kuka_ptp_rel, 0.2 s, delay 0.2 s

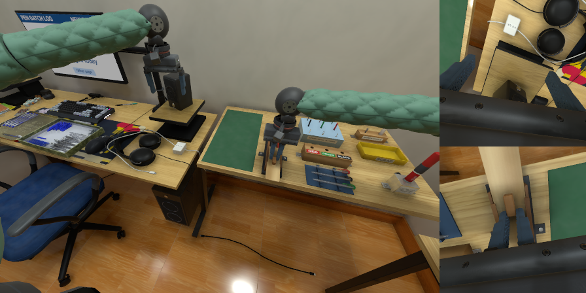R joints 94 47 -97 123 96 -86 82, 609 -137 57, -11 2 -99, 13 99 1, 13. L joints 104 55 -89 108 101 -99 54, 733 286 234, 0 0 -100, 0 100 0, 110. Torso joints 536. Camera 145 12 501, 74 9 -67, 13 -99 0

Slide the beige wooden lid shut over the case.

R: PTP_REL {A1 0.16, A2 -0.55, A3 -0.49, A4 -2.46, A5 0.10, A6 0.19, A7 -1.97}
R: GRIP(8.5)
L: PTP_REL {A1 -0.10, A2 0.04, A3 -0.04, A4 0.09, A5 -0.09, A6 0.10, A7 0.03}
SET_torso({t1 1.8})
